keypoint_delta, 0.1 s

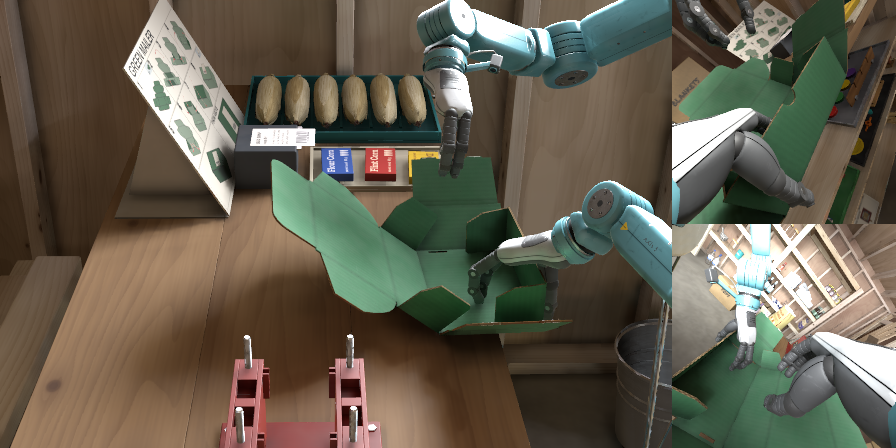R 167 602 1272, -10 96 -25, 2 -25 -97, 40, tips 15 20 124, 21 75 125, 4 75 125. L 257 761 1146, -10 99 4, 89 10 -44, 83, tips 16 4 125, 21 -95 125, 4 -94 124. Base. Camera 772, 0 48 88, 100 0 0

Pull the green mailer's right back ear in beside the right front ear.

R476517514481494529484512535t500505500i500498500m500499500 L498509499504497500511505496t500500500i500500500m500503502
